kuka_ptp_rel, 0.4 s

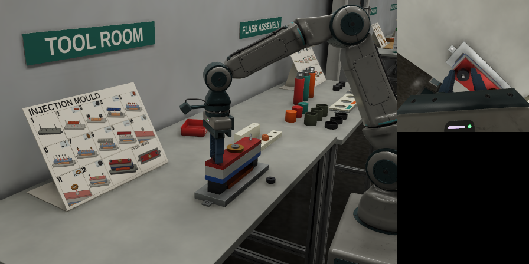R joints 15 20 42 102 -15 63 -11, 503 151 127, -1 1 -100, 68 -73 -1, 36. Torso joints 430. Base. Camera 48 1138 566, 44 -84 -32, -89 -46 0

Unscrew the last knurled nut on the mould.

PTP_REL {A1 -6.58, A2 -1.81, A3 -8.66, A4 0.39, A5 3.21, A6 -0.95, A7 47.26}
